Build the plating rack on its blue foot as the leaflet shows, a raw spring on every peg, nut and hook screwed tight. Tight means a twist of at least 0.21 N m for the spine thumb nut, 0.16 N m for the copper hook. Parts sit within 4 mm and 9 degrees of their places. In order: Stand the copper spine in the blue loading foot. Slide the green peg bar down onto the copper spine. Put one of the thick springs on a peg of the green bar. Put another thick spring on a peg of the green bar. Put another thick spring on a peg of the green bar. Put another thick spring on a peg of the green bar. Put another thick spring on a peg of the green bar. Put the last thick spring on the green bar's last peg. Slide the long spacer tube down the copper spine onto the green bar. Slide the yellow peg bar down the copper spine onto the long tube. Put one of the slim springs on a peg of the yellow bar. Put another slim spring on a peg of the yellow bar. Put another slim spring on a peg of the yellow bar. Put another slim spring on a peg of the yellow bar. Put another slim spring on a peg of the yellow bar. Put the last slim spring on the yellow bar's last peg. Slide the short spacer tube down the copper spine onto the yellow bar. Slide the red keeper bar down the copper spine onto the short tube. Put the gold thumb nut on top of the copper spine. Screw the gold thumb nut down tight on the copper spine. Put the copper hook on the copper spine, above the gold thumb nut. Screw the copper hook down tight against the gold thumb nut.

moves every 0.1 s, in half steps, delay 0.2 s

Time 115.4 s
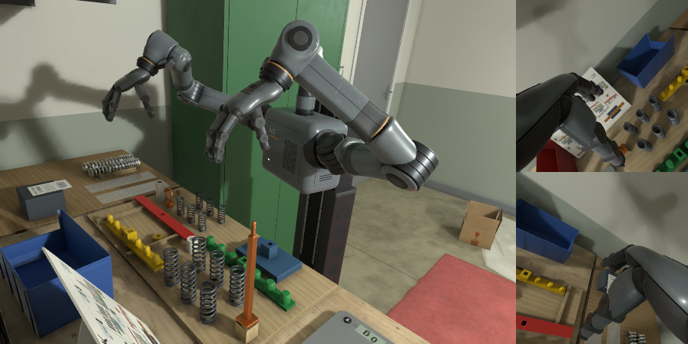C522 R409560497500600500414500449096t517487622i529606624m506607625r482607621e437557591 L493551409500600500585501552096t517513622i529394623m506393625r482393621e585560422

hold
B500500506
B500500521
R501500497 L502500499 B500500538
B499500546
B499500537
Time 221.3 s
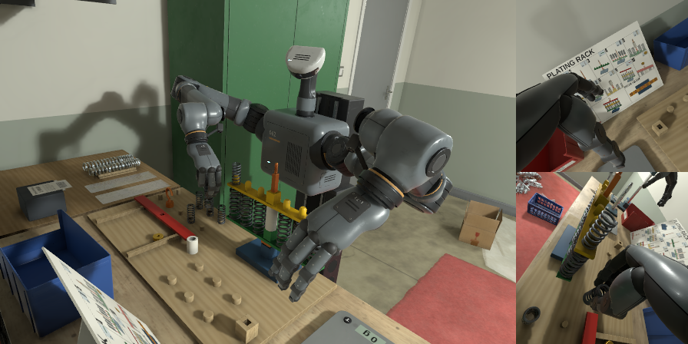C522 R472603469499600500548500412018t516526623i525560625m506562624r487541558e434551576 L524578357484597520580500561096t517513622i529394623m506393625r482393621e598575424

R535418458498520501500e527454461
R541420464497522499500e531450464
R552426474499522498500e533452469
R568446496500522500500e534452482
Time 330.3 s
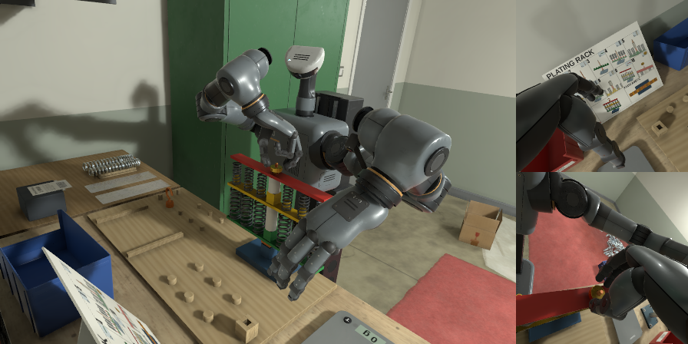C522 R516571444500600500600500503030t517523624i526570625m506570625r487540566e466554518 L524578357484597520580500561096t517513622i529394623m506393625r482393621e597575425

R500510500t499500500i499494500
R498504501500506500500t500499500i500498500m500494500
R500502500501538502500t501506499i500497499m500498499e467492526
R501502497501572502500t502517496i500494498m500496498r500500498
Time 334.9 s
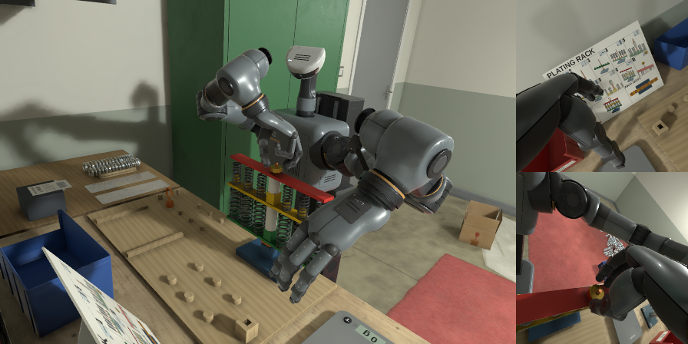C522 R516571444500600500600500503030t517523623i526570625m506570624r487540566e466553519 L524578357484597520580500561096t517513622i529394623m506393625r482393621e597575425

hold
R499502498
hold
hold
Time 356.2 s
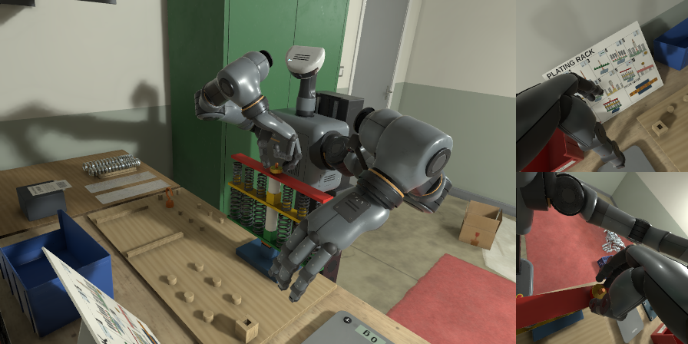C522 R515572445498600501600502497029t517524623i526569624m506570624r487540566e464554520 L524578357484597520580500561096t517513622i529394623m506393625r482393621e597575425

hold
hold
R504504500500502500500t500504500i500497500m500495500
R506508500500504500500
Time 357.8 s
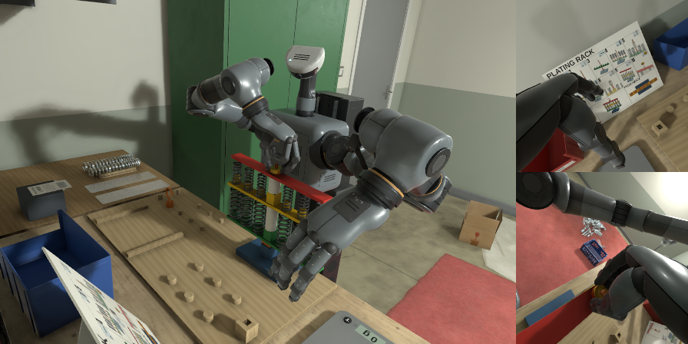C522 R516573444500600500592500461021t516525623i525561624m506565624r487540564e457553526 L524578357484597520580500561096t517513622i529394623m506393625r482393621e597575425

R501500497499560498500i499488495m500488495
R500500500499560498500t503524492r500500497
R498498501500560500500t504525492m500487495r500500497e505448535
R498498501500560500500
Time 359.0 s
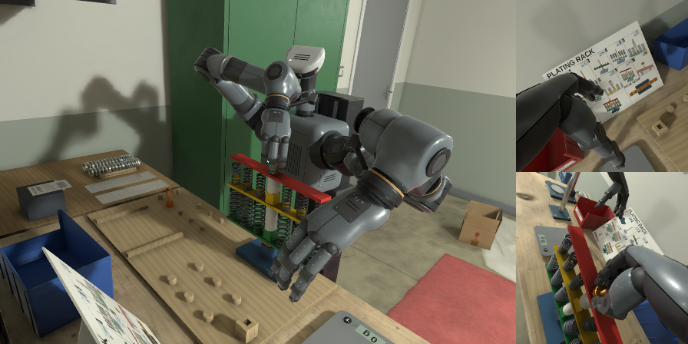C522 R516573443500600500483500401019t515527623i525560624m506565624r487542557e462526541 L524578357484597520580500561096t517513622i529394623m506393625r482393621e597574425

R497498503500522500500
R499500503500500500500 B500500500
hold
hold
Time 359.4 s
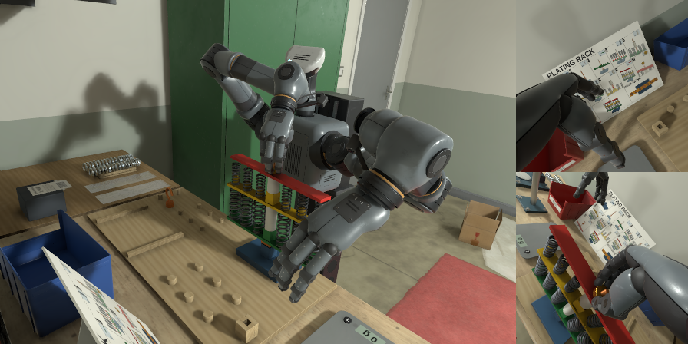C522 R516573443500600499463500407019t515527623i525559624m506566624r486542556e468522540 L524578357484597520580500561096t517513622i529394623m506393625r482393621e597575425

hold
Rt506528490m500483492r500501500
hold
hold
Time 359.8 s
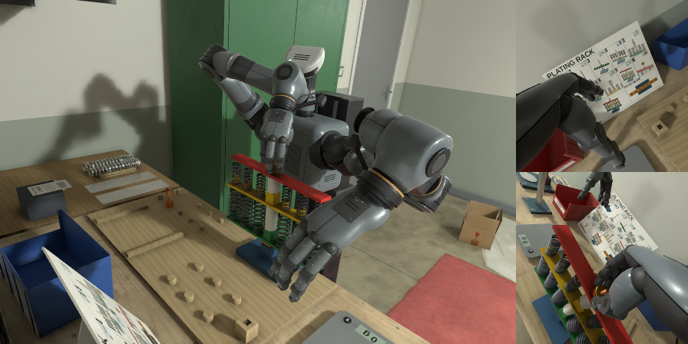C522 R516574443500600499468500405019t516527623i525559624m506566624r486542556e467523540 L524578357484597520580500561096t517513622i529394623m506393625r482393621e597574425

Re509488507
Re526470517
Re535462522
Re540464523
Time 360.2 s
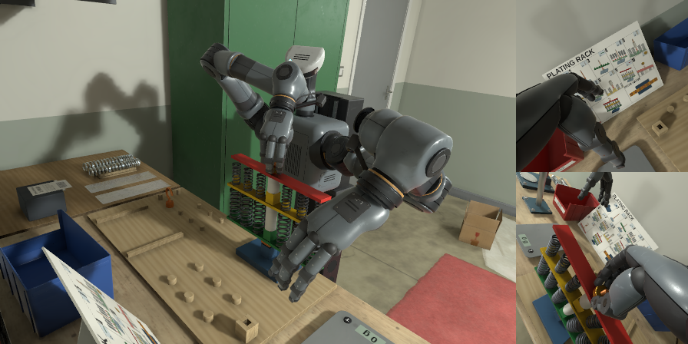C522 R516574443500600500468500405019t516527623i525559624m506565624r486543556e468522541 L524578357484597520580500561096t517513622i529394623m506393625r482393621e597574425

R499498503500504500500e540468518
R498498501500512500500e534478510
R498498501500520500500
R499498503500524500500
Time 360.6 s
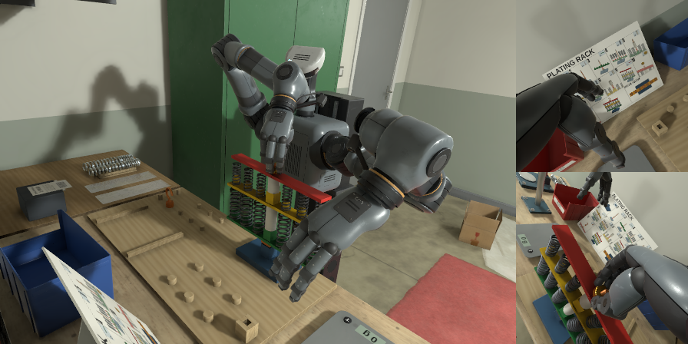C522 R516574443500600500466500406019t516527623i525559624m506565624r486543556e476515545 L524578357484597520580500561096t517513622i529394623m506393625r482393621e597575425

R499498503500524500500
R499498503500524500500
R499498503500522500500
R499498503500516500500t508528489
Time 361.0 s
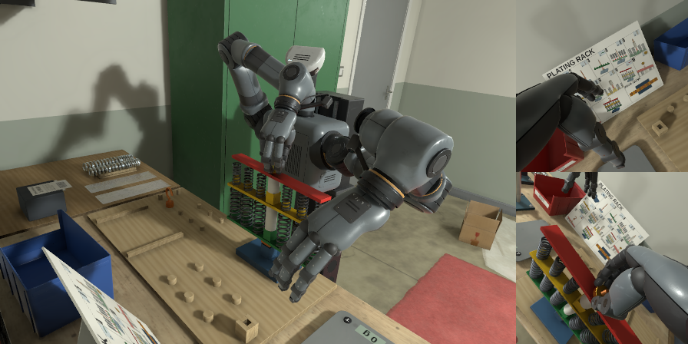C522 R516574443500600500451500413019t515527623i525559624m506566624r486543556e481513545 L524578357484597520580500561096t517513622i529394623m506393625r482393621e597575425

R497498503500512500500
R497498503500510500500
R497498503500508500500t501525491i499491497m500478491
R496500506500506500500t496517494i499491497m500483494
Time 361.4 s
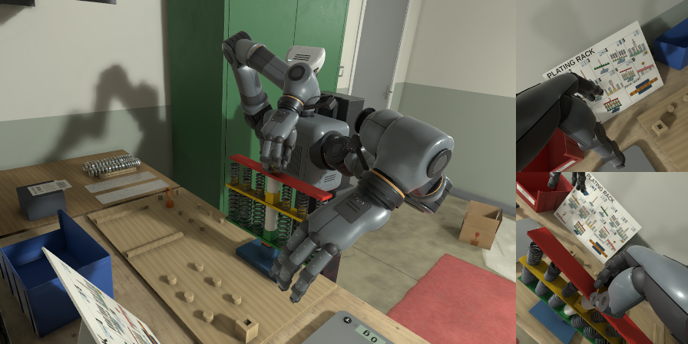C522 R516573443500600499441500419006t523536620i524553622m506565624r486543556e484512543 L524578357484597520580500561096t517513622i529394623m506393625r482393621e597575425

R497502508500508500500t496515494
R497504508501516502500t496517493i499488496m500485494
R497504508503520501500i499487495m500484493e526496494
R497504508502522499500t497518492i499487495m500483493
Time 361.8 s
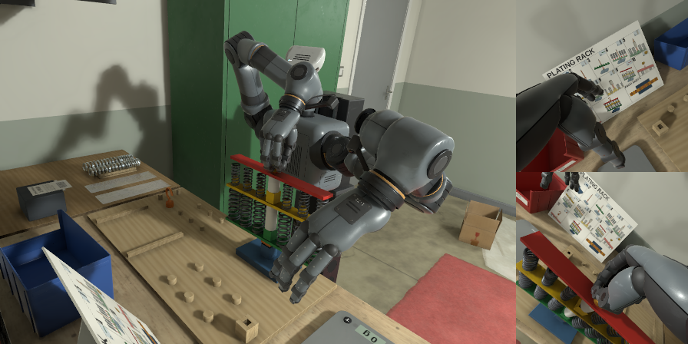C522 R517573442501600499436499423000t524542619i524553623m506561624r486543556e486512543 L524578357484597520579500561096t517513622i529394623m506393625r482393621e597575425

R495506509500522500500t497519491i499486494m500482492
R496506510501522502500
R498506512503522501500t498519491i499485494m500483492e514506486
R499504513503522501500m500484492e511508485
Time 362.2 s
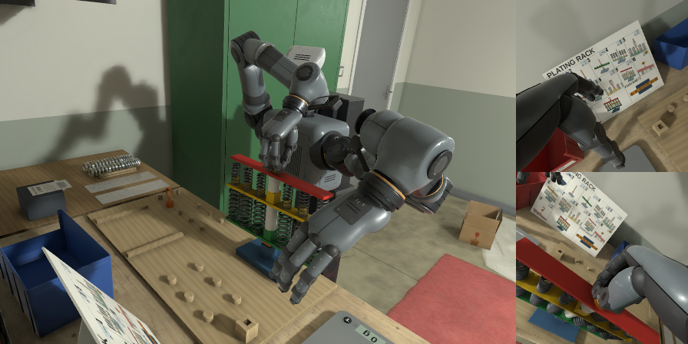C522 R516573442501600498425499434000t523543620i524553624m506559624r486543556e491511541 L524578357484597520579500561096t517513622i529394623m506393625r482393621e597575425

R499504513503522501500t498519491i499484493e516504487
R502502514502522499500i499483493m500485493e521502489
R503502514500522500500i499482493m500487494
R501502513500524500500t500519491
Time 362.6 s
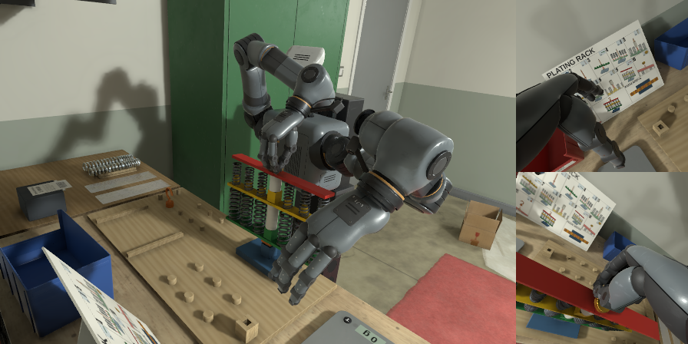C522 R516573442500600499416499446000t522545619i524554625m506554623r486543556e494513538 L524578356484597520579500561096t517513622i529394623m506393625r482393621e597574425

R502502510502522499500t501518491i498481492m500490495
R506502509502522499500t501519491
R507500508503518501500i498480492m500490495
R507500508501510502500
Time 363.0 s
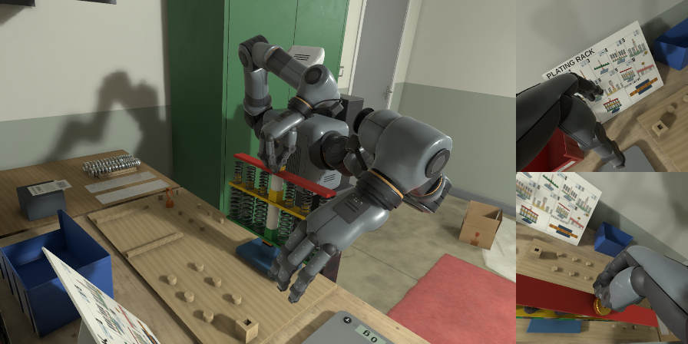C522 R515573442500600499408500461000t519546619i524554625m506550622r486543556e498514536 L524578357484597520580500561096t517513622i529394623m506393625r482393621e597574425

Rt502519490i498479491m500489495
Rt502520490
hold
Ri498479491
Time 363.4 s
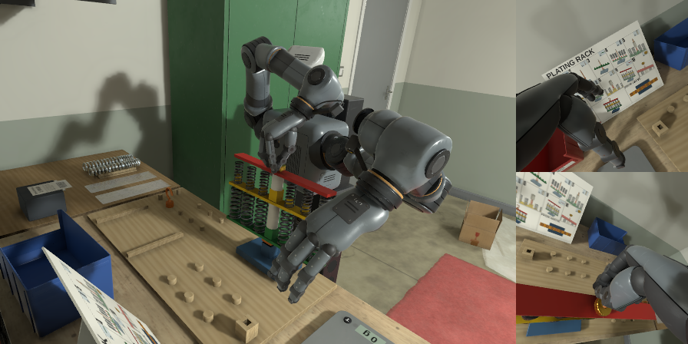C522 R515573443499600499405499470000t518546620i524553626m506549622r486543556e500515534 L524578357484597520580500561096t517513622i529394623m506393625r482393621e597574425

Rt503521489m500489494
hold
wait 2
R503498503500500500500
hold
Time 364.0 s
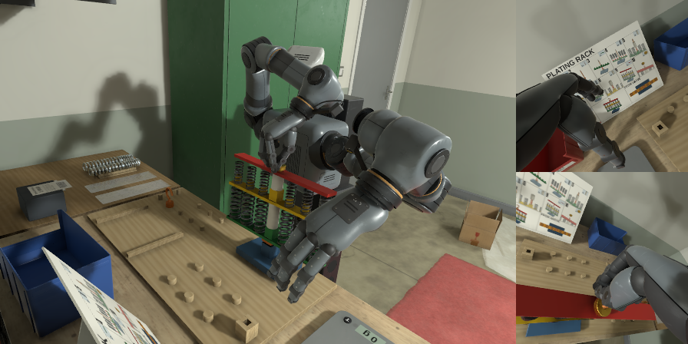C522 R515573443499600499405499470000t518546620i524553626m506548622r486543556e501515534 L523578357484597520580500561096t517513622i529394623m506393625r482393621e597574425

R504500505t503522489
hold
Ri498479490
Ri498478490m500489493
hold
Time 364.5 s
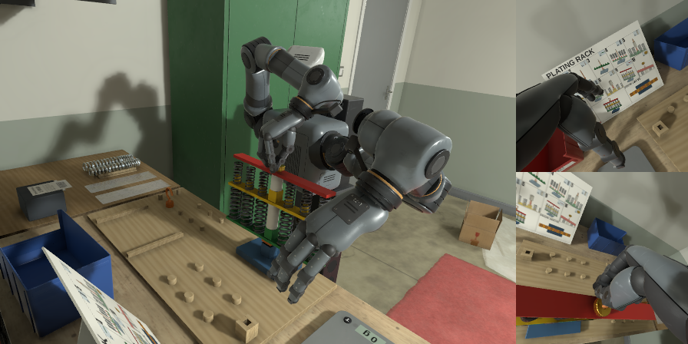C522 R514573442499600499405499470000t518546621i524553626m506549623r486543556e500515534 L524578357484597520580500561096t517513622i529394623m506393625r482393621e597574425

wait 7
Rt502519490i498480491m500490494r500500499
Rt501511494i499485494m500493497r500501498
Rt500504498i499489496m500497499r500501498
Rt501513493i499484493m500493496r500500499
Rt503522489i498479491m500488493r500500501
hold
Rr500500501
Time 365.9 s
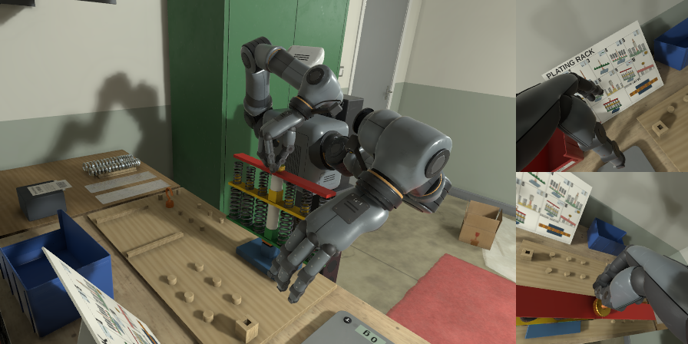C522 R514573442499600499404498470000t518546620i524553626m506549623r486544555e500515534 L524578357484597520580500561096t517513622i529394623m506393625r482393621e597574425

Ri498478490
hold
Rt503522489
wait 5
R509496505t503517491i499482492m500492494r500499501
R509494505t501499499i500498499m500507500r500498504
R509492505t500477503i502518500m500521502r500497507
R507492508t499469504i502522500m500524502r500499506e490502497
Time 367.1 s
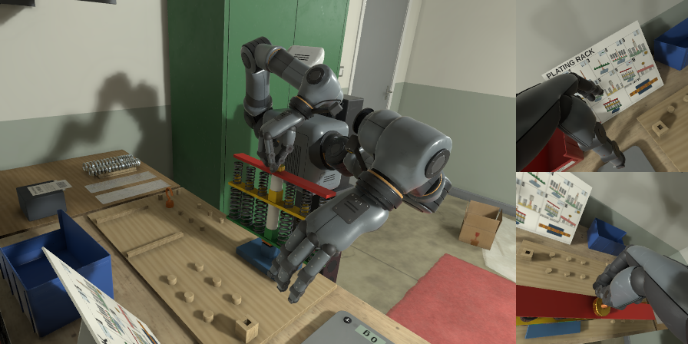C522 R514572442499600499405499470000t517547620i524554626m506550623r486543556e500515534 L524578357484597520580500561096t517513622i529394623m506393625r482393621e597574425

R507494506t498468503i502518499m500520500r500499506
R503494501t499479501i501512499m500512500r500500505
R499492498t500493500
R499488498t501500500m500502500e490504497
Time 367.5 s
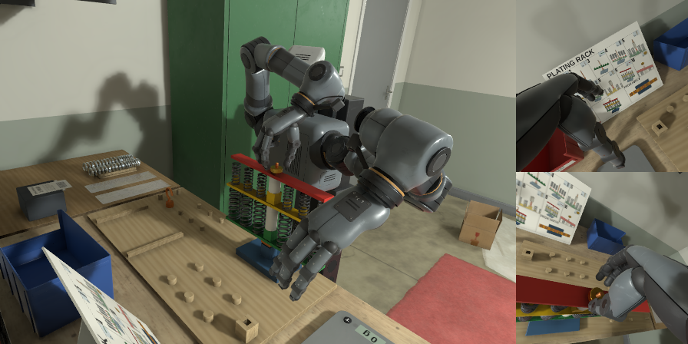C522 R515570443499600498405498470041t517517624i526574626m506575625r487541564e499515534 L524577357484597520580500561096t517513622i529394623m506393625r482393621e597574425

R500478500t500503500
R501474502
R501482502
hold
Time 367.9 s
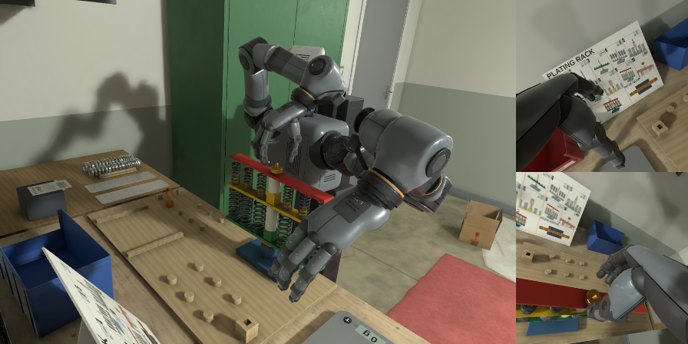C522 R515567443499600499405499470047t517515624i526578625m506578625r487541567e498515534 L524578357484597520579500561096t517513622i529394623m506393625r482393621e597574425

hold
R500500500
R500500500500498500500
R501498502500486500500
R501498502500468500500
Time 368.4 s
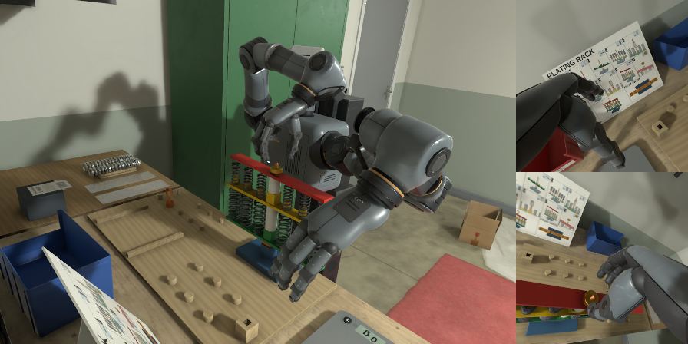C522 R515565443499600499405499470046t517516624i526578625m506578625r487541567e498515534 L524578357484597520579500561096t517513622i529394623m506393625r482393621e597574425

R498500501500440500500
R498502501500414500500e415494541
R499500503499404498500
R499500503499400498500e401522534
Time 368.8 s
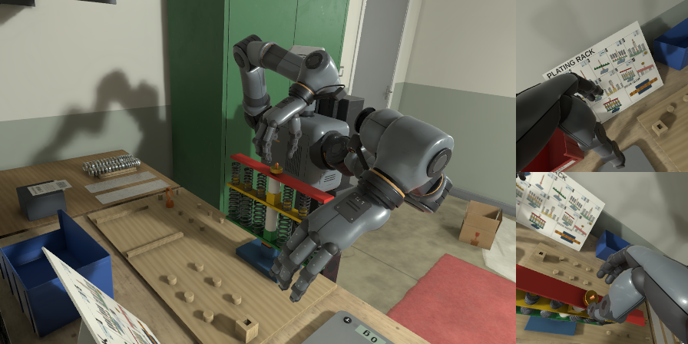C522 R515565442499600499416499446046t517516624i526578625m506578625r487541567e491514537 L524578357484597520579500561096t517513622i529394623m506393625r482393621e597574425

R501500502500400500500
R501500502500402500500
R500500500499402498500e420562496
R497500499501402497500
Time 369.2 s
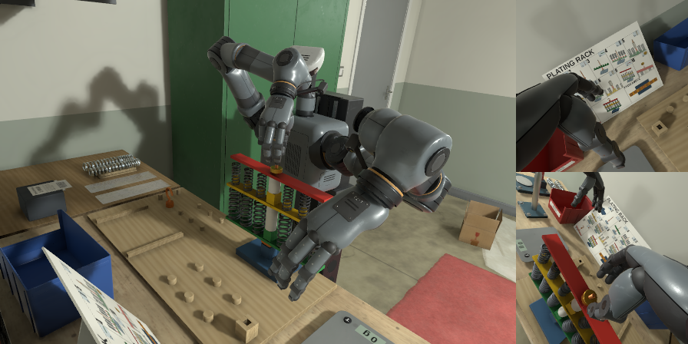C522 R516565443500600499474499403046t517516624i526578625m506578625r487541567e471518544 L524578357484597520580500561096t517513622i529394623m506393625r482393621e597575425

R498500501501402497500
R500500500502400499500e473578450
R500500500502400499500
R501500502501408497500
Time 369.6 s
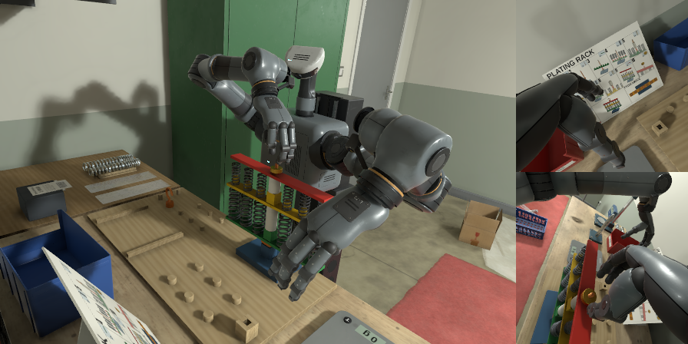C522 R516565443500600500547500411046t517516624i526578625m506578625r487541567e456533540 L524578357484597520579500561096t517513622i529394623m506393625r482393621e597575425

R501502502501442497500
R500502500502478499500
R501500502
hold
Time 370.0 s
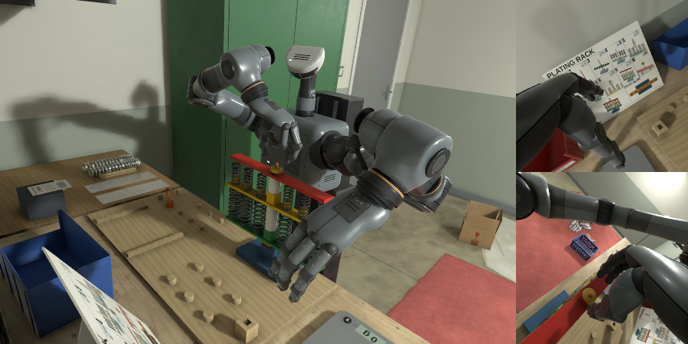C522 R515565443501600500589500455046t517516624i526578625m506578625r487541567e457546529 L524578357484597520579500561096t517513622i529394623m506393625r482393621e597574425

hold
R500500500
R501508502t500505500i499494500m500495500
R503522503498502501500e490502508
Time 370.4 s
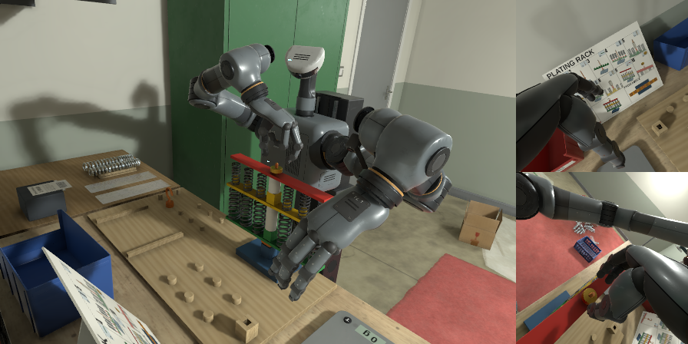C522 R516565444500600501590500457046t517516624i526578625m506578625r487541567e458546528 L524578357484597520580500561096t517513622i529394623m506393625r482393621e597574425

R503528503t500505500i499494500m500495500
R502522504498500501500t500504500i500497500m500496500
R498516501t500505499i500496499m500497499r500500499
R499512498t500501500i500499500m500498500r500499500
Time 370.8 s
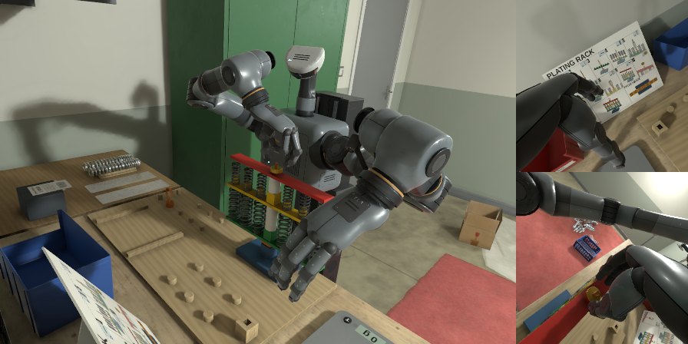C522 R516569444500600500590500456036t517520624i526573625m506573625r487541567e457547529 L524578357484597520580500561096t517513622i529394623m506393625r482393621e597575425

R500510500t500503500i500498500m500498500r500500499
Rt500507499i500496499m500496499r500500497
Rt500499500i500501500m500500501r500500501
Rt500498500i500502500m500501500r500500501
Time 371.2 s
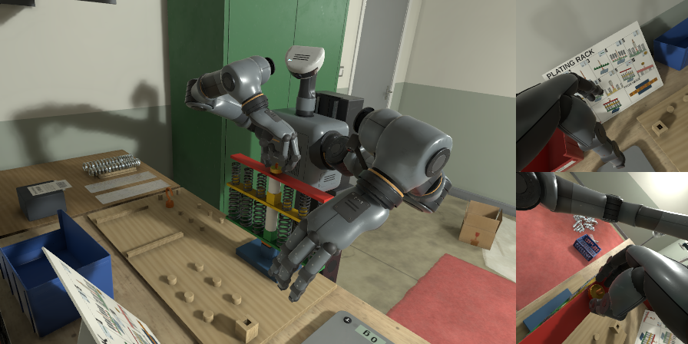C522 R516572444500600500590500457030t517523623i526570625m506570624r487540567e455548529 L524578357484597520580500561096t517513622i529394623m506393625r482393621e597575425

Rm500502501
R502502499i500495500m500495500
R503506501500502500500i500495500m500495500
R503508501i500495500m500495500
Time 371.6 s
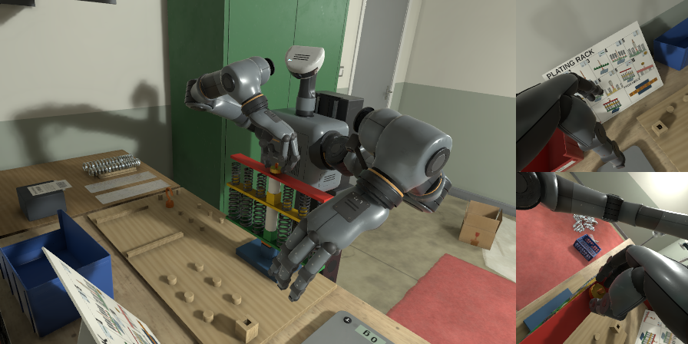C522 R516572444500600500590500457030t517523623i526570625m506570624r487540567e455548529 L524578357484597520580500561096t517513622i529394623m506393625r482393621e597575425

Ri500495500m500495500
Ri500495500m500495500
R500500500500502500500i499495500m500500499
R500500500500514500500t500506499i500498499m500497499
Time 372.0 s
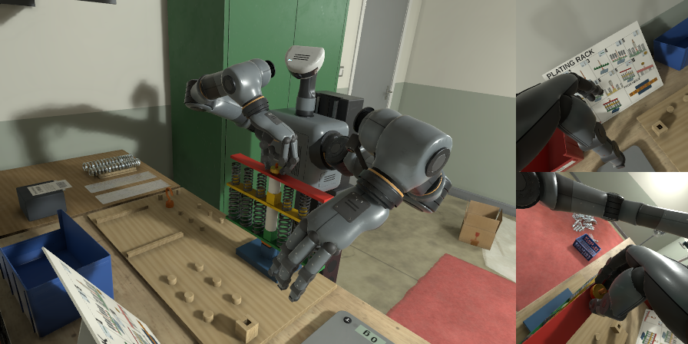C522 R516573444500600500590500456025t517523623i525565625m506565625r487540567e455549529 L524578357484597520580500561096t517513622i529394623m506393625r482393621e597575425

R500500500500536500500t501519496i499493498m500492497r500500498
R498500501500552500500t502525493i499490496m500489496r500500497e489460537
R498498501500558500500i499489496m500489495
R500498500500562500500t506525493i499488496m500486494r500500497
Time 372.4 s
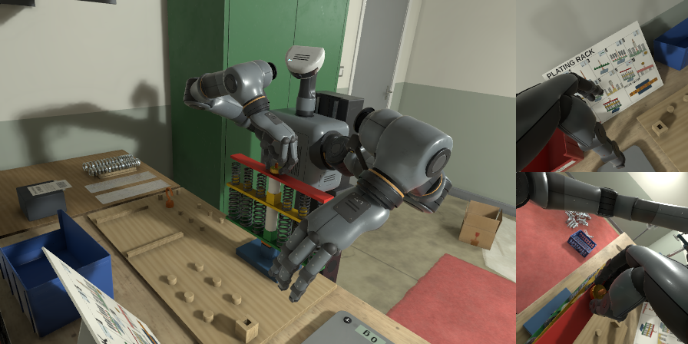C522 R516574444500600500583500444022t516523623i525562625m506563625r487540566e454547532 L524578357484597520580500561096t517513622i529394623m506393625r482393621e597575425

R500500500500562500500t508528491i499487495m500485493r500500497
R497498499500552500500t510531490i499486495m500483493
R500500500500488500500t511533489i499486495m500482492r500500497
Rt512533489
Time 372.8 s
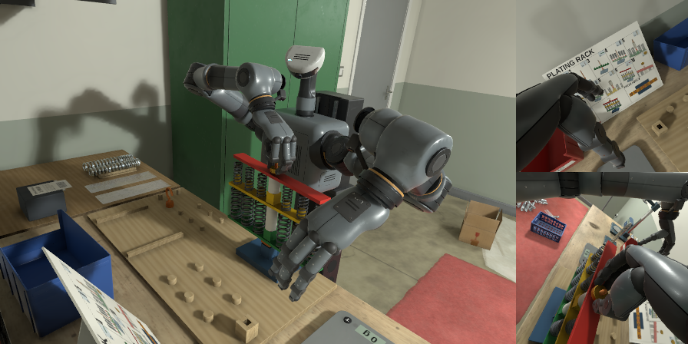C522 R517574444500600500551500414021t511524623i525560624m506563625r487541562e454536539 L524578357484597520580500561096t517513622i529394623m506393625r482393621e597574425

Rt511533488r500501497
R501500502500500500500
hold
Ri499484494r500501498
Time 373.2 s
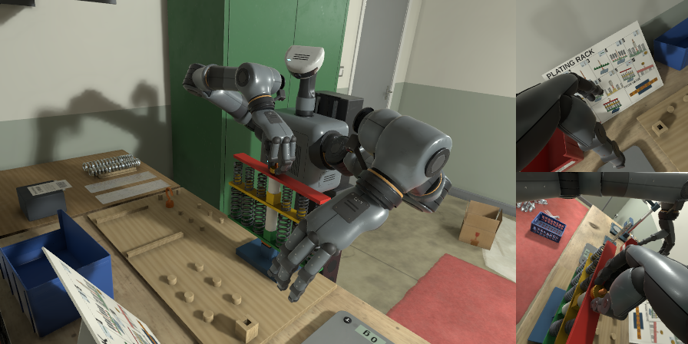C522 R516574444500600500556500417020t514525623i525561625m506562625r487541559e454538538 L524578357484597520579500561096t517513622i529394623m506393625r482393621e597574425

R500500500500504500500
R500500500500514500500
R500500500500522500500
R500500500500524500500e510474513
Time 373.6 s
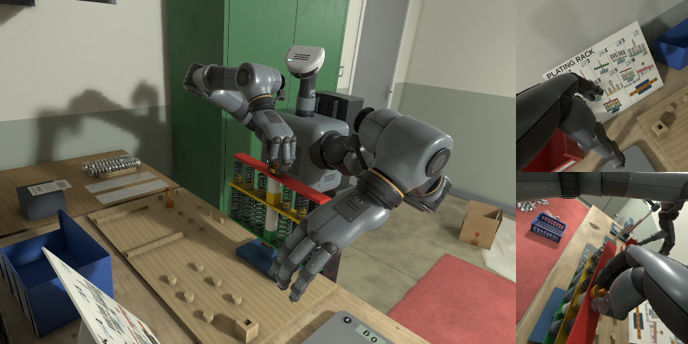C522 R516573444500600500555500417020t515525623i525561625m506562625r487542557e454538538 L524578357484597520580500561096t517513622i529394623m506393625r482393621e597574425

R500500500500522500500t511533488r500501500
R498500501500518500500
R498500501500514500500
R500500500500510500500t513533488i499485494m500482491
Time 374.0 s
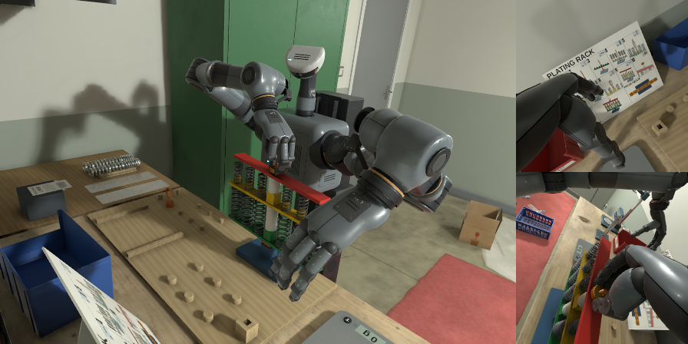C522 R517573444500600500542500409020t513525623i525560624m506563625r486542556e455533541 L524578357484597520580500561096t517513622i529394623m506393625r482393621e597574425

R500500500500498500500
hold
hold
hold
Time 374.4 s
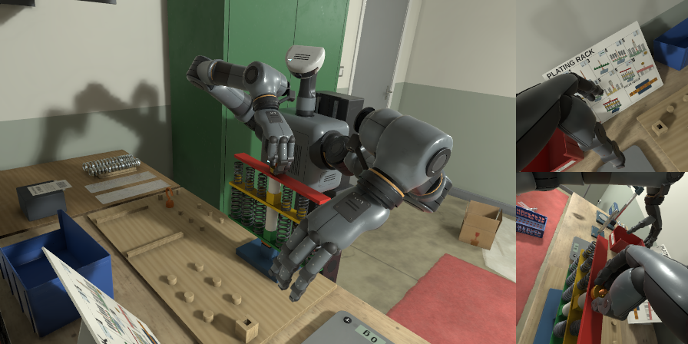C522 R517573444500600500539500408020t514525623i525561624m506563625r486543556e456533541 L524578357484597520580500561096t517513622i529394623m506393625r482393621e597574425

hold
Rt503531488i499487495
R496498502500504500500
R498498501500514500500t502531488
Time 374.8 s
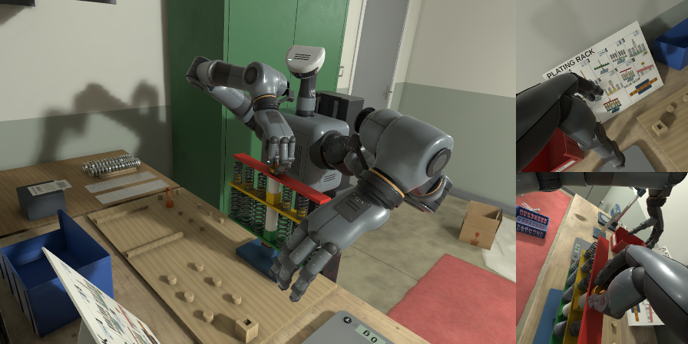C522 R517574444500600500539500408018t522526623i525559624m506562624r486543556e456533541 L524578357484597520580500561096t517513622i529394623m506393625r482393621e597574425

R498498501500522500500
R498498501500524500500
R496498502500524500500
R496498502500524500500t498525490i499493497m500481490
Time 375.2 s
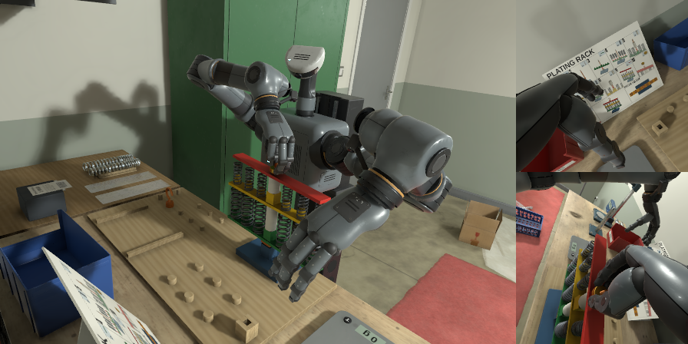C522 R517574444500600500532500405018t520526623i525559624m506563625r486543556e457531542 L524578357484597520580500561096t517513622i529394623m506393625r482393621e597574425

R496500502500524500500t495517493i499493498m500482493
R495502504500524500500t495516494i499490497m500483493e518478508
R491502506500524500500t496516493
R491502506500524500500t497518492i499487495m500481491
